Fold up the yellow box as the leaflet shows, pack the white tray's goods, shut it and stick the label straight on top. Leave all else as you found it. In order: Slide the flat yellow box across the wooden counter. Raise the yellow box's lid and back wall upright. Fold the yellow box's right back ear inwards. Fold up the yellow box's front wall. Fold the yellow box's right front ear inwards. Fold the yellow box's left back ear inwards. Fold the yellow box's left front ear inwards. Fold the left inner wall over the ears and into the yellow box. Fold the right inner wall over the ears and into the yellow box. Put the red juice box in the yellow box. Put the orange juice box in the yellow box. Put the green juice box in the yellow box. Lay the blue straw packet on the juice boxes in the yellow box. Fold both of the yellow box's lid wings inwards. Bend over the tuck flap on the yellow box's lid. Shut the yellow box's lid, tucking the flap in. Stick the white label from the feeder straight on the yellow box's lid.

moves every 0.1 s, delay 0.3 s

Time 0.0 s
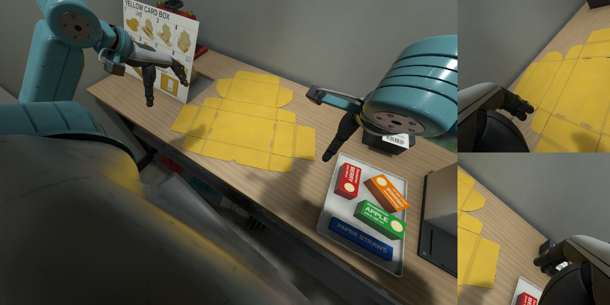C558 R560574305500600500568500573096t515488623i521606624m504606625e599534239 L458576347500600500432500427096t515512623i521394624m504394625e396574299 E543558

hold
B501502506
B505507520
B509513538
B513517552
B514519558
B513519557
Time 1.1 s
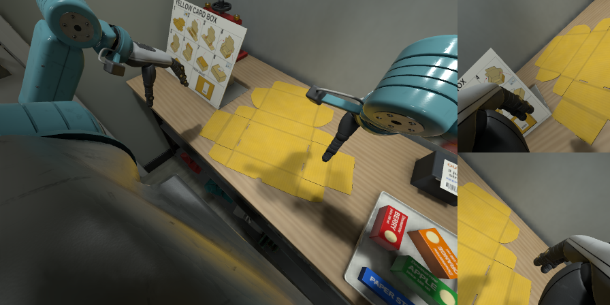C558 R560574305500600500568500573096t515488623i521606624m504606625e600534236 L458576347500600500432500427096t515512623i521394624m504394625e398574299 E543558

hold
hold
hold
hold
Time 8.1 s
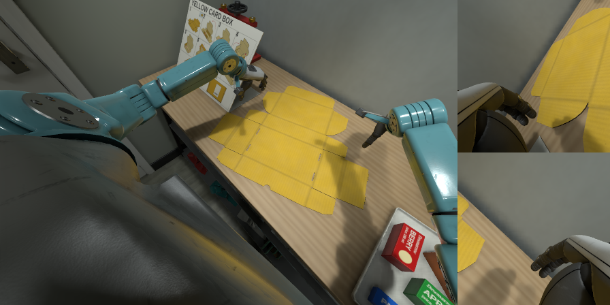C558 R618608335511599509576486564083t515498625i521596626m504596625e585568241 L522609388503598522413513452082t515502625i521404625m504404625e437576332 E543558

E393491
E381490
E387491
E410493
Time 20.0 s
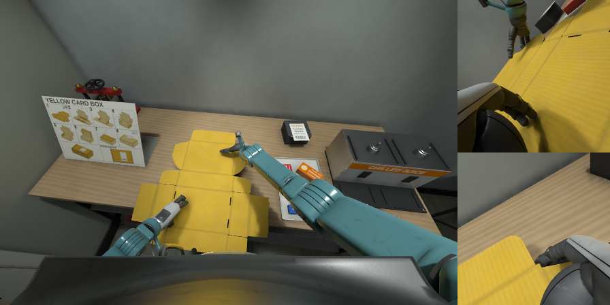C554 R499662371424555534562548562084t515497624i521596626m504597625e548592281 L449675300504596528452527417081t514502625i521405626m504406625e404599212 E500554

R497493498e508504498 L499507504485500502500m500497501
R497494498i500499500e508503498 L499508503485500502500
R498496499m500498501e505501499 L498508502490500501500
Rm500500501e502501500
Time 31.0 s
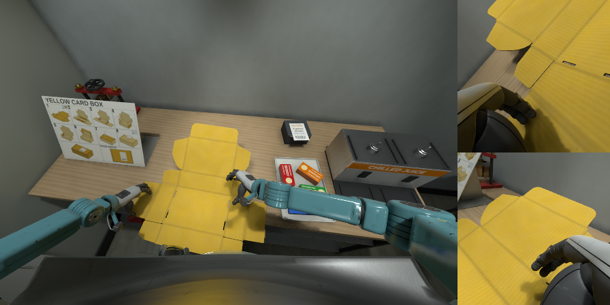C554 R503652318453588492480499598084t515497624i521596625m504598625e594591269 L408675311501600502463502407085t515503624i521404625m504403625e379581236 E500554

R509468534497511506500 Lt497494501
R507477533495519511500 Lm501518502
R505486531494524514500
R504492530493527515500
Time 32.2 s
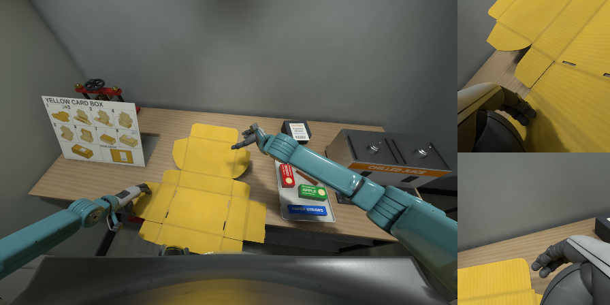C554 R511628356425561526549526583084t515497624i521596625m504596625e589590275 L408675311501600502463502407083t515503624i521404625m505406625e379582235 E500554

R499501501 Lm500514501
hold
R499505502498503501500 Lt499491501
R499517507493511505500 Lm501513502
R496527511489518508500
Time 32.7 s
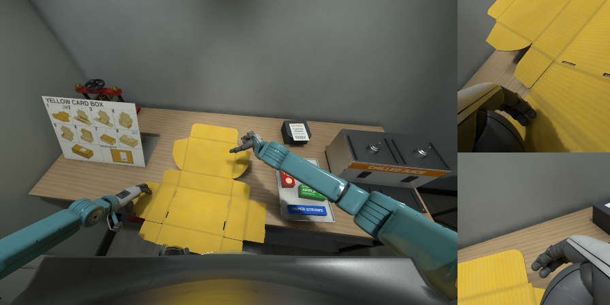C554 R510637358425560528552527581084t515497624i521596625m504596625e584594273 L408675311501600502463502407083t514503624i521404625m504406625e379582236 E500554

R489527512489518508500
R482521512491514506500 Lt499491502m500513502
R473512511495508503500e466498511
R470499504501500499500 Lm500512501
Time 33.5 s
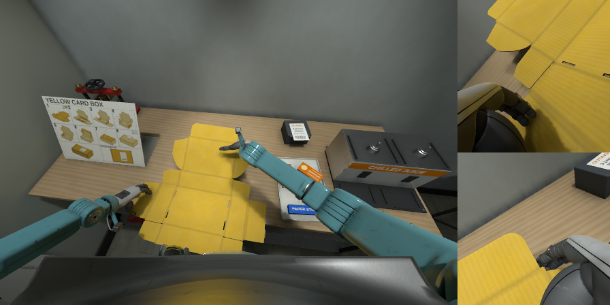C554 R500648364427556538566545560084t515497624i521596625m504596625e563597276 L408674310501600502463502407082t515502625i521404625m504406625e379581236 E500554

R498468453518476486500i501500501e543493489 Lm501511502
R499473451518476485500e540492488 Lt500492500
R500478448518476485500e537491486 Lm500510501
R501483446518476486500i500499500e535490485
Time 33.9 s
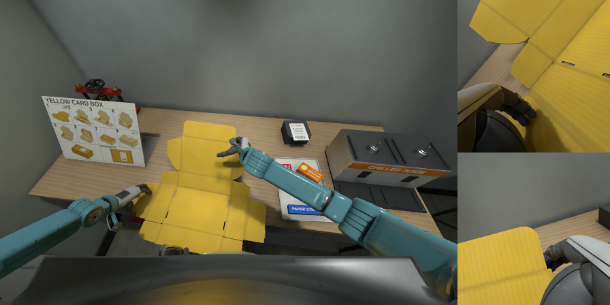C554 R498633349428562531551517585084t515497624i521596625m504596625e578598271 L408674310501600502463502407082t515502625i521404625m504405625e379581236 E500554

R502489445517476486500e532489484
R501494445517476486500i500499500e529489484 Lt500492501m500510502
R501500444518476485500e525490484
R501506444519475485500e522491484
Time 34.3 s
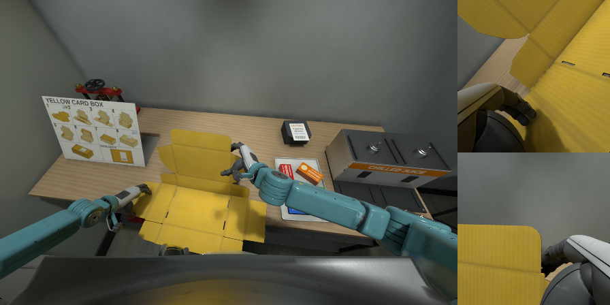C554 R498623327433570525519484597084t515497624i521596626m504596625e594594265 L408675310501600502463503407083t515502624i521404625m504405625e379581236 E500554

R500512446519475485500e519492484
R500519448518475485500i500499500e514494485
R500526452518475485500e510496488 Lt501492501m500510502
R500534457518476485500e506498492
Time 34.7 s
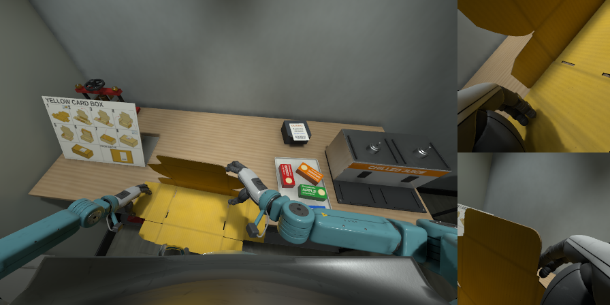C554 R500623303441578522479459589084t515497624i521596626m504596625e605590258 L408675310501600502463502407082t515502624i521404625m504405625e379581236 E500554

R501542466515477485500 Lm500509502
R501536478509483488500i500498500 Lt501493501
R499503499500498499500
R498473518492512509500
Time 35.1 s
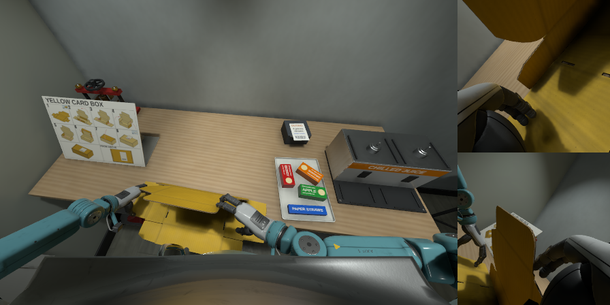C554 R500633282451583525441447560084t515497624i521596625m504596625e609588253 L408675310501600502463502407082t515502624i521404625m504404625e379581236 E500554

R498464531487519513500
R498467538484522513500e497500509
R498473543483522513500e493502513
R497480547483522514500e490504513
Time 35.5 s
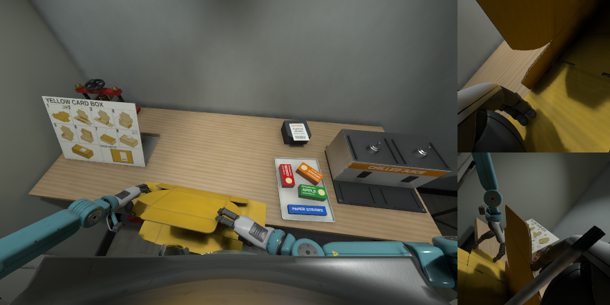C554 R500636280452584525435447555083t515497624i521595625m504596625e609589252 L408675310501600502463502407082t515502624i521404625m504404625e379581236 E500554

R498487549483522514500i500501500e486506513
R498491551483522513500e483507514 Lt501494501
R497496551483521513500e480508515
R497500551484521513500e478509515 Lm500508502
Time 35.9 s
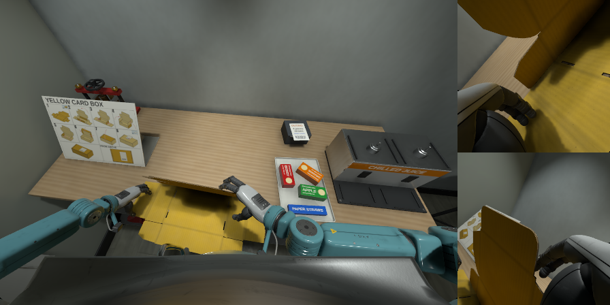C554 R500624297443579522468454583083t515497624i521595625m504596625e607589256 L408675310500600502463502407082t515502624i521404625m504404625e379581236 E500554

R497505551484521512500e475510514
R498509550484521512500e473509513
R500513548485520512500e474508512
R509515540487518510500e483505507
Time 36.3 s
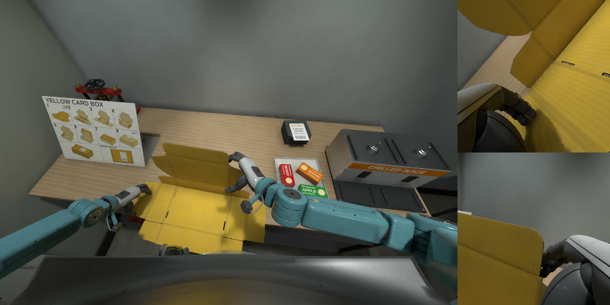C554 R499622318435573522504474597084t515497624i521596625m504596625e599592263 L408675310500600502463502407082t515502624i521404625m504405625e379581236 E500554

R527511522491512507500e507498497
R536506506496506503500e524492490
R525503499 Lt501494501
Lt501495501m500507502
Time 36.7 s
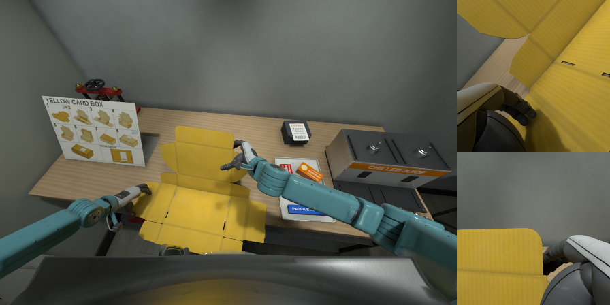C554 R500626338429566526534499594084t515497624i521596625m504596625e590595267 L408675310501600502463502407082t515502624i521404625m504404625e379581236 E500554

R499501501
hold
hold
hold
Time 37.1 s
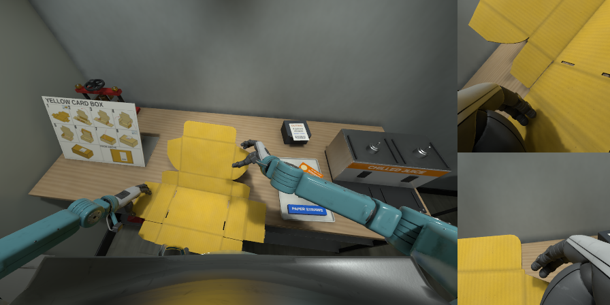C554 R510628339429565527539504592084t515497624i521596625m504596625e596593265 L408675310500600502463502407082t515502625i521404625m504404625e379581236 E500554

hold
R499501500 Lt501496500
hold
Lm500506502
hold
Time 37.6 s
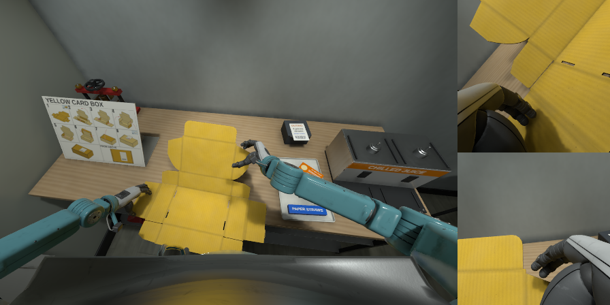C554 R510628339429565527539504592084t515497624i521596625m504596625e596593265 L408675310500600502463502407082t515502625i521404625m504404625e379581236 E500554

Rt500503500i500499500m500499500 Lt501496501
R506502500502496492500t500508500i500493500m500493500
R516505497506489482500t500513500i500488500m500488500
R523507496508485475500t500513500i500488500m500488500
R524507495508485474500t500503500i500498500m500499500
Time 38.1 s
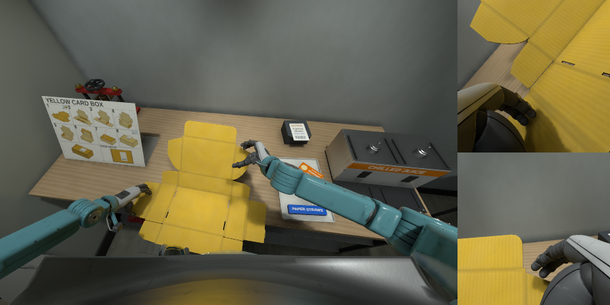C554 R510628339429566527538503592081t515499624i521595625m504596625e596593264 L408675310501600502463502407082t515502624i521404625m504404625e379581236 E500554

R523507496508485474500t501514499i500492499m500496499
R522508495508484473500t500502500i500497500m500496500e515481507 Lm500505502
R522509495508484473500t500510500i500492500m500494500e514482506 Lt501497500
R522509494508485474500t500497500i500500501m500498500e512485503
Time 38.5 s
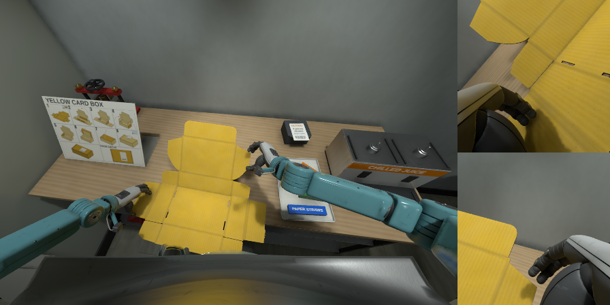C554 R521631336451584523516482597059t515511624i521584625m504586625e603586266 L408675310500600502463502407082t515502625i521404625m504405625e379581236 E500554

R516516488504491477500t500497500i500501500e504495501
R507526480499499481500
R496533473494508488500
R489536471491515494500
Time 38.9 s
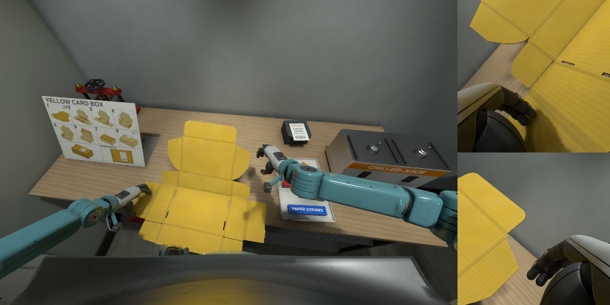C554 R532635333481595526485471594047t515517624i521578626m504580625e609579268 L408675310500600502463502407082t515502624i521404625m504404625e379581236 E500554

R487541475490516498500
R490545482491513499500e472523496
R494549490492509499500e476517498 Lm500504502
R496550496493505500500 Lt500498501
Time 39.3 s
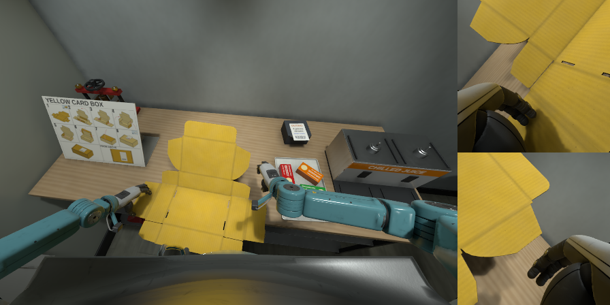C554 R531650322498598518494481598051t515514624i521580625m504581625e602587267 L408675310501600502463502407082t515502624i521404625m504404625e379581236 E500554

R487537499495502500500
R472517500498501500500
R468498491503500500500
R475487478509500499500e489509490
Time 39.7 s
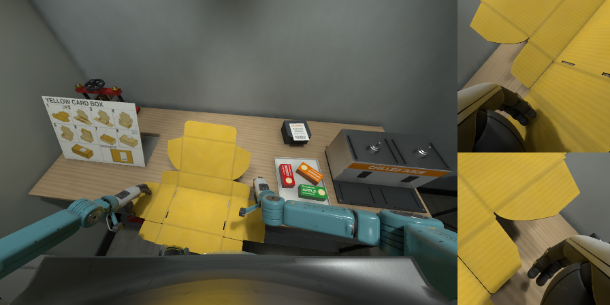C554 R528670317501600508505492600051t515514624i521580625m504581625e592595265 L408675310500600502463502407082t515502625i521404625m504404625e379581236 E500554

R479482471510500500500e493508487
R477480471508500500500e491508488 Lm499503503
R472483477e484509493
R466488484500500499500e475509498
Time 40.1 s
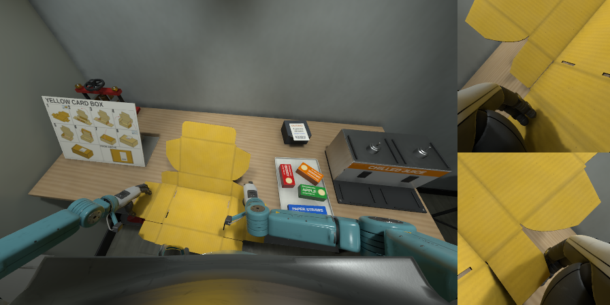C554 R517669311501599515506485599052t515514624i521581625m504581625e583600264 L408675310500600502463502407082t515502625i521404625m504405625e379581236 E500554

R462495492497499500500e468507501 Lt501499500
R460501500496499500500e464505503 Lm500503502
R462508509496500500500e462502506
R466513517e463499508
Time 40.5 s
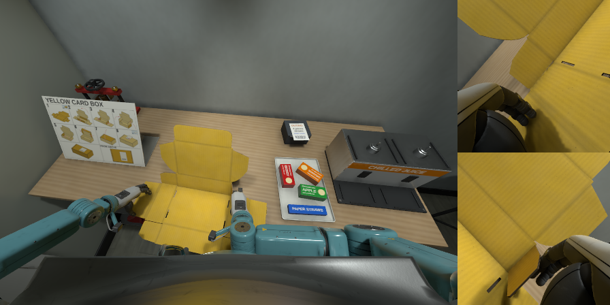C554 R505662303501598519506481598052t515514624i521581625m504581625e576604260 L408674310501600502463502407082t515502625i521404625m504405626e379581236 E500554

R473518523i501499500 Lt501499500
R480522526
R494509511
R509489488 Lt501500499
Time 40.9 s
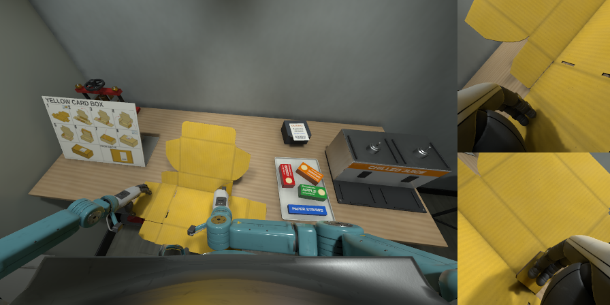C554 R490666307501599515506485599051t515514624i521580625m504581625e560605263 L408674310501600502463502407082t515502625i521404625m504405626e379581236 E500554

R523479477i500501500 Lm500502502
R532479477501500500500i500501500e541502494 Lt500499500
R536478484503500500500e542498496
R537476490503500499500 Lm500502502
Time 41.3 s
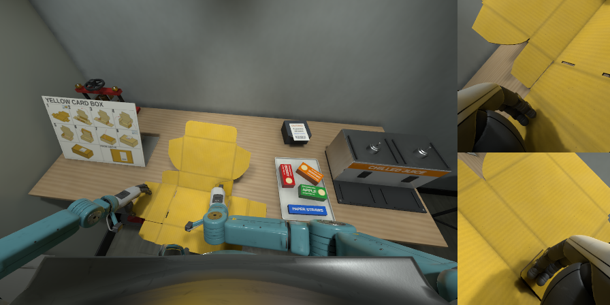C554 R490666307501599515506485599051t515514624i522579625m504581625e556604263 L408675310501600502463503407083t515502624i521404625m504405625e379581236 E500554

R533471490502500499500
R528467487502500499500
R518476490
R507490496
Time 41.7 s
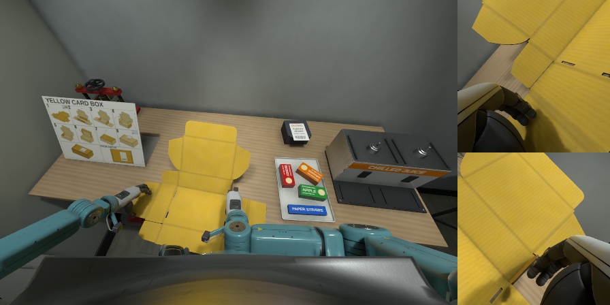C554 R504656301501598518506482598051t515514624i522580625m504581625e573604261 L408675310501600503463503407083t515502624i521404625m504404625e379581236 E500554

hold
Lt500500501m500501501
R499500501 L501512493t500497501i500502500m500502501
R504501503501496500500 L502497492494501501500t500492500i500508500m500507500
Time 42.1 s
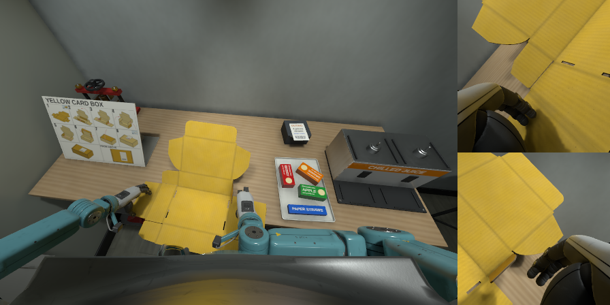C554 R511648297501598520505480598051t515514624i522580625m504581625e582602259 L408675310501600502463503407083t515502624i521404625m504404625e379581236 E500554

R509502507503491501500e521489506 L505475491494503501500t500490500i500513501m500513501
R514502509504488501500e527485508 L518461500497511501500t500491499i500513500m500512500
R516502508504487501500e528483505 L533461508499520500500t500492500i500505500m500505500
R515503509504487500500 L542467513500526499500t500497500i500503500m500505500
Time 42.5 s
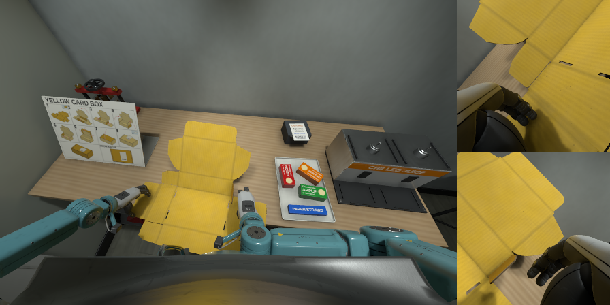C555 R512648298500598521501479598051t515514624i522580625m504581625e584602259 L408673308500600499462499408073t515497625i521409625m504408625e379580235 E500554

R514503510504487500500 L543469515500528499500m500501500
R515503509504487501500 L532478510500520499500t501484498i500512499m500506499
R515502509504487501500 L515490504500509499500t500498500i500501500m500502500
R511502505502491501500
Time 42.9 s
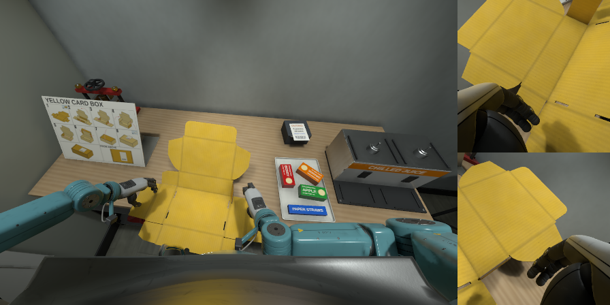C555 R518649302495596526483473595051t515514624i522580625m504581625e595595261 L422657311499600498436498423056t515489625i521418626m504418626e374572240 E500554

R504501502501496500500 L500501500500500500500
R500500501500499500500
hold
L500500500
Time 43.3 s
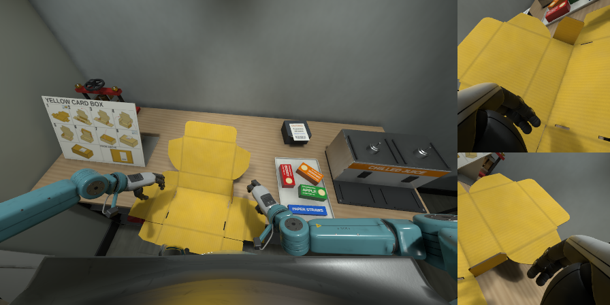C554 R523650305490595529469469590051t515514624i522580625m504581625e605588261 L428653313500600499427499432050t515485624i521421626m504420625e374572246 E500554

B497504499
B491512498
B484523496
B477533495
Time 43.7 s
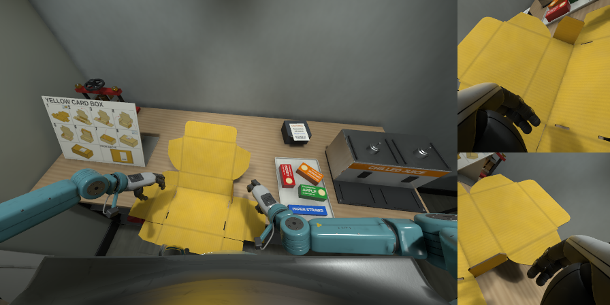C555 R523650305490595529469469590051t515514624i522580625m504581625e605588261 L428653313499600499427499432051t515487625i521420626m504420625e374572246 E500554

B471542494
B467547493
B465550492
B465550491
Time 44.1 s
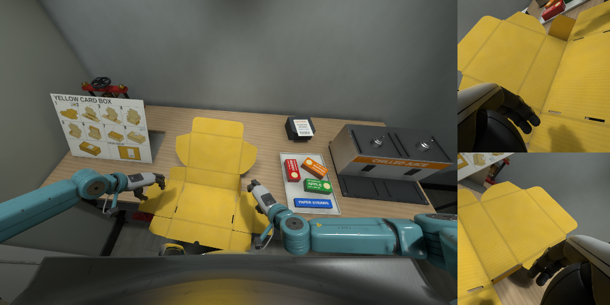C555 R523650305490595529469469590051t515514624i522580625m504581625e607588263 L428653313499600498427498432051t515487625i521420626m504420625e377572247 E500554

B467548492
B470543493
B475536494
B481527496
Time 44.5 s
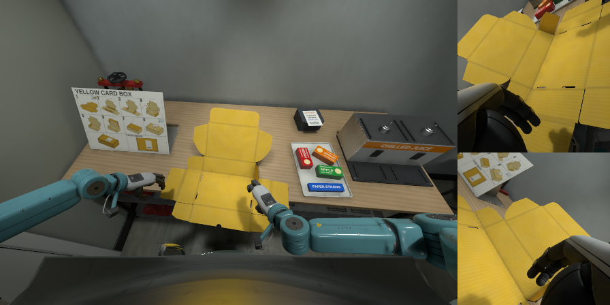C554 R523650305490595529469469590051t515514624i522580625m504581625e608588264 L428653313499600499427499432051t515487625i521420626m504420625e377572247 E500554

B488516498
hold
R502501501
hold
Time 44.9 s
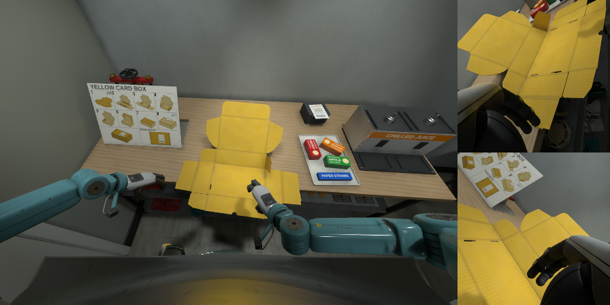C554 R523650305490595530469469590051t515514624i522580625m504581625e607588262 L428653313500600499427499432051t515487625i521420626m504420625e376572247 E500554

hold
hold
hold
hold
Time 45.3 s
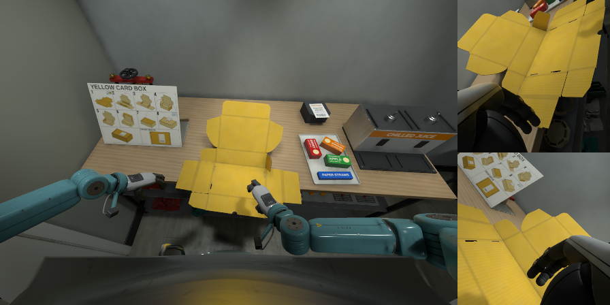C555 R523650305490595529469469590051t515514624i522580625m504581625e605588261 L428653313499600498427498432051t515487625i521420626m504420625e374572245 E500554

R500501500e500503495 L500501500
R499506500e500518476 L500506500e500507500
R499515499e498535458 L500515499e500516499
R500522499e493543451 L500522499e500523500
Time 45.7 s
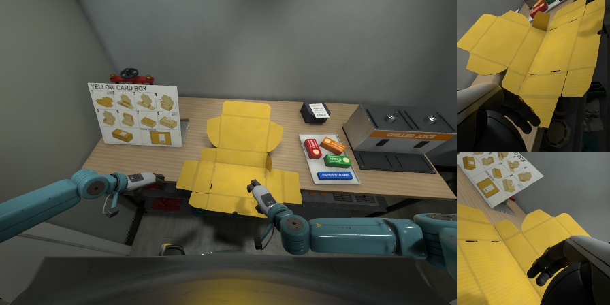C555 R523650305490595529469469590051t515514624i522580625m504581625e605588261 L428653313499600499427499432051t515487625i521420626m504420625e374572245 E500554

R501524500e489542452 L500524500e500524500
R501521501e485538456 L500522501e500522501
R500515501e483533459 L500516500e498517500
Re481521464 Le498509499
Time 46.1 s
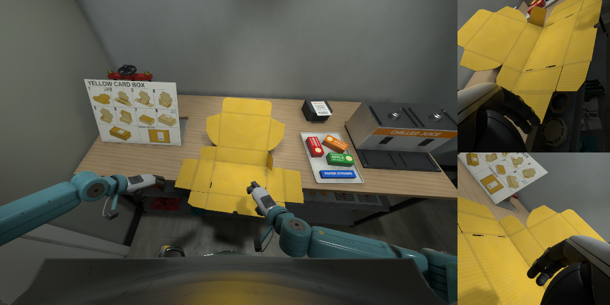C554 R523651304490595529469470590051t515514624i522580625m504581625e603594246 L428654312499600498427499432051t515487625i521420626m504420625e375572244 E500554

R501501500
hold
hold
hold
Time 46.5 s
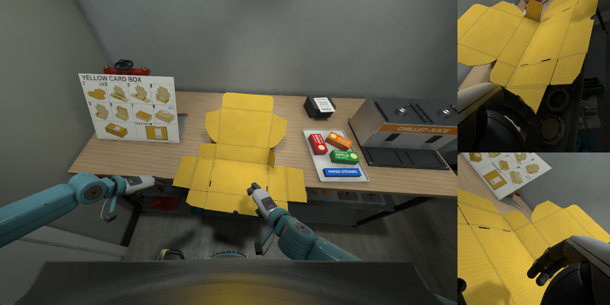C555 R523649302490595529469469590051t515514624i522580625m504581625e597601227 L428653310499600499427499432051t515487625i521420626m504420625e374572242 E500554

Re497502496
Re492504489 L500500500
Re487505483
Re485504482
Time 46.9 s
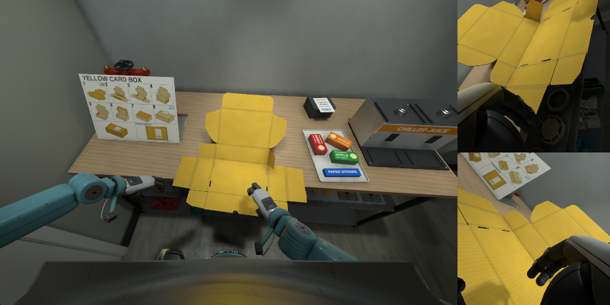C555 R523650302490595529469469590051t515514624i522580625m504581625e596601226 L428653310499600499427499432051t515487625i521420626m504420625e374573242 E500554

Re488503487
hold
hold
hold
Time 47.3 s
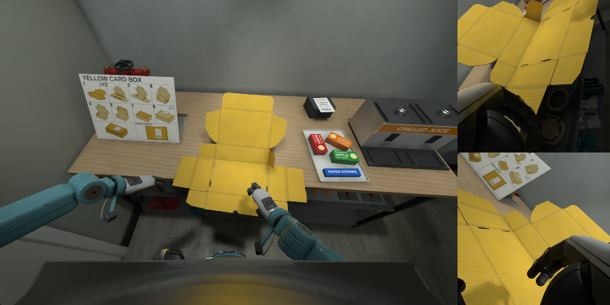C554 R523650302490595529469469590051t515514624i522580625m504581625e592603220 L428653310499600499427499432051t515487625i521420626m504420625e374573242 E500554

hold
Re504499505
Re511497514
Re515495520
Re516494522
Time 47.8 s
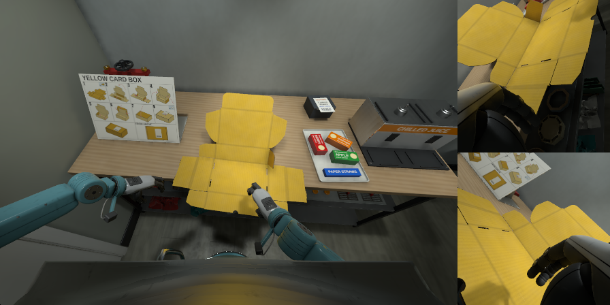C555 R523650302490595529469469590051t515514624i522580625m504581625e590603218 L428653310499600499427499432051t515487625i521420626m504420625e374573242 E500554

R512496498503498501500e524487511 L513500506500501500500
R529490493507496503500e536476492 L534500515500503500500
R536489488511495505500i499500500e534472475 L549499521500504500500
R530491486513495506500 L552499523500503500500
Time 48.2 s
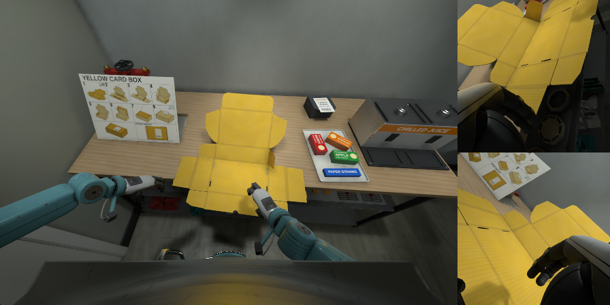C555 R523650302490595530469469590051t515514624i522580625m504581625e596601225 L428653310499600499427499432051t515487625i521420626m504420625e374573242 E500554

R508502484512498504500 L551500523500503501500
R481515485509503503500 L551500523501504500500
R466524487508506503500e441525463 L552499523501504500500
R463528489507506502500e445522479 L551499522500504500500
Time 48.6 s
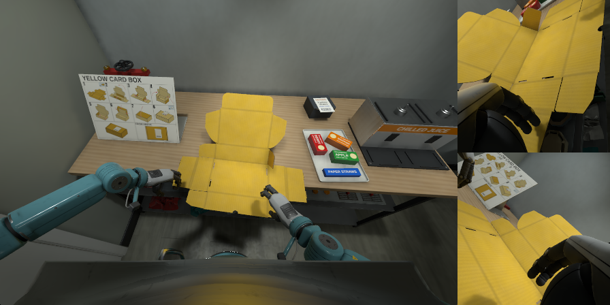C555 R535645299482589542466454582052t515514624i521580625m504581625e608592217 L445653318499600498424498435051t515487625i521420626m504420625e384584250 E500554

R468532494506505502500 L552499522500504500500
R475537501506503502500 L552500523500504500500
R484529509504501501500 L552500523501504500500
R492513516502500501500 L551499523501503500500
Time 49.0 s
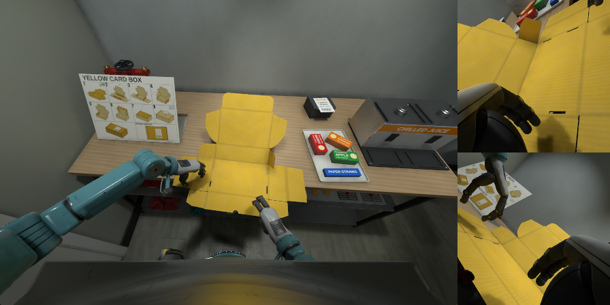C554 R524654293482583553473444578052t515514624i521580625m504581625e588599203 L468653328499600498420498440051t515487625i521420626m504420625e401592263 E500554

R497502519 L545508519501503500500
R498499520 L536521515500503500500
R499499516 L522524509
R499500507 L508516504
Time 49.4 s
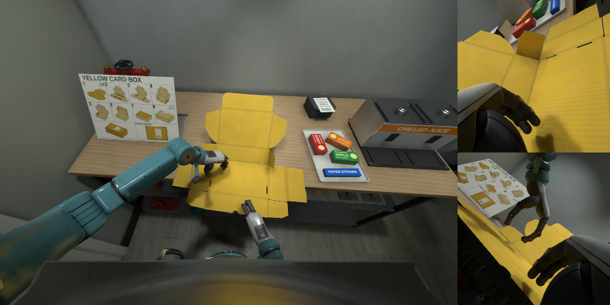C555 R516665297482579559476438575052t515514624i521580625m504581625e580605211 L490653337499600499417498444051t515487625i521420626m504420625e420594275 E500554

L501509501
L500507500
L499508500
L499509499m500499500
